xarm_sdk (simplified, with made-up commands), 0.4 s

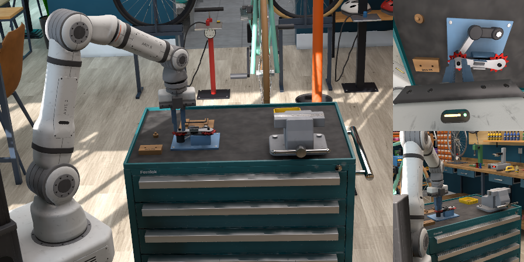R 510 8 68, 0 0 -100, 79 -61 0, 13. Base. Camera -640 -1465 856, 58 71 -40, 75 -66 -6
arm.set_servo_cartesian([509.7, 7.5, 68.0, 180.0, 0.0, 52.2])
arm.set_gripper_position(100)
base.move(0.0, 0.0, 0.0)

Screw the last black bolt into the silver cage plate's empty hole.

arm.set_servo_cartesian([509.8, 7.6, 67.8, 179.9, 0.0, 103.1])
base.move(0.3, 0.0, 0.0)
